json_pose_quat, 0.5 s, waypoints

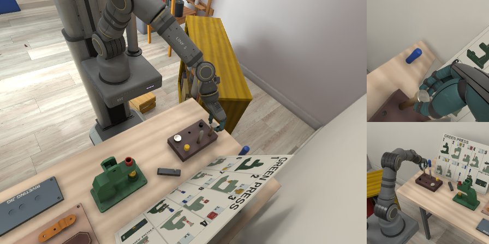R 547 172 106, 0 0 -100, 100 1 0, 19, tips 12 23 105, 20 54 106, 5 55 105. Base. Camera 764 -235 672, -41 44 -80, 61 78 12
{"arm": {"position": [0.547, 0.172, 0.106], "rotation": [0.001, 0.705, 0.709, 0.000], "gripper": 0.019, "thumb": [0.012, 0.023, 0.105], "index": [0.020, 0.054, 0.106], "middle": [0.005, 0.055, 0.105]}, "base": [0.000, 0.000, 0.000]}

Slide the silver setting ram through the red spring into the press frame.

{"arm": {"position": [0.540, 0.152, 0.186], "rotation": [0.002, 0.717, 0.697, 0.000], "gripper": 0.004, "thumb": [0.014, 0.035, 0.102], "index": [0.020, 0.048, 0.104], "middle": [0.005, 0.050, 0.103]}}
